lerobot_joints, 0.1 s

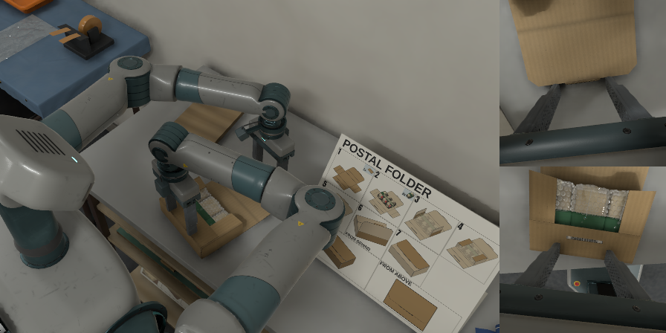R joints 78 -8 -89 104 -101 95 -63, 395 177 62, -1 0 -100, -10 -99 0, 80. L joints 78 28 -87 84 82 -88 -129, 662 148 23, -4 1 -100, 10 99 0, 80. Torso joints 631. Base. Camera -34 -535 1167, 45 49 -75, 73 -69 -1
{"right_j1.pos": 77.9, "right_j2.pos": -7.7, "right_j3.pos": -89.2, "right_j4.pos": 103.5, "right_j5.pos": -100.9, "right_j6.pos": 94.8, "right_j7.pos": -63.4, "right_grip.pos": 63, "left_j1.pos": 78.5, "left_j2.pos": 27.6, "left_j3.pos": -86.9, "left_j4.pos": 84.4, "left_j5.pos": 81.5, "left_j6.pos": -88.2, "left_j7.pos": -129.2, "left_grip.pos": 63, "t1.pos": 631.0, "forward.pos": 0.0, "left.pos": 0.0, "turn_left.pos": 0.0}

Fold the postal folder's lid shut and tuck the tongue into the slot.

{"right_j1.pos": 77.6, "right_j2.pos": -7.5, "right_j3.pos": -89.9, "right_j4.pos": 103.4, "right_j5.pos": -101.7, "right_j6.pos": 94.5, "right_j7.pos": -63.4, "right_grip.pos": 63, "left_j1.pos": 80.4, "left_j2.pos": 24.1, "left_j3.pos": -86.3, "left_j4.pos": 76.0, "left_j5.pos": 89.5, "left_j6.pos": -95.8, "left_j7.pos": -134.5, "left_grip.pos": 63, "t1.pos": 630.5, "forward.pos": -0.3, "left.pos": 0.1, "turn_left.pos": 0.0}
